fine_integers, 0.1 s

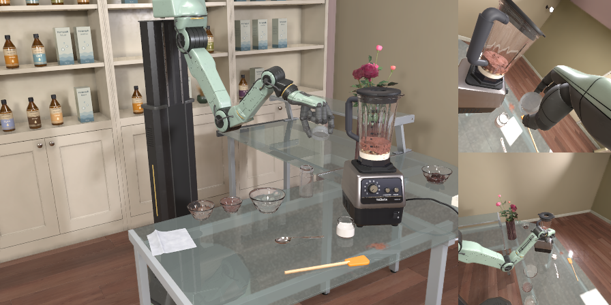R 772 -41 373, 28 -1 -96, 94 18 28, 38, tips 20 17 149, 19 94 150, 8 54 76, -13 51 67. Camera 1583 -1383 778, -65 70 -29, 74 68 -4
77184,-4119,37315,18640,22257,2614,3829,2015,1709,14853,1938,9449,15009,831,5447,7604,-1348,5106,6728

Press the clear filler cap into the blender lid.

78535,-3274,42293,17522,21574,1542,2279,1979,3007,14763,2072,8146,14878,833,5366,7635,-1346,5110,6720
